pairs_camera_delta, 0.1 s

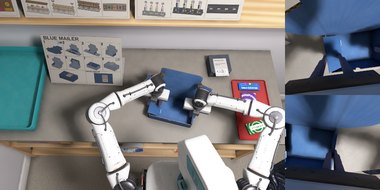R 272 109 1347, 3 39 92, 97 22 -12, 9. L 63 46 1341, -1 39 92, 97 24 -9, 49. Base. Camera 2127, 1 -39 -92

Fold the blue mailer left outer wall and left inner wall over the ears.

R: position x=+4 y=+7 z=+14 rotation rx=-1.0 ry=+1.9 rz=-0.8 grip=-3 | L: position x=+5 y=+4 z=+10 rotation rx=+0.1 ry=+0.0 rz=-0.1 grip=-10 | base forward=+0 left=+0 turn_left=+0.0
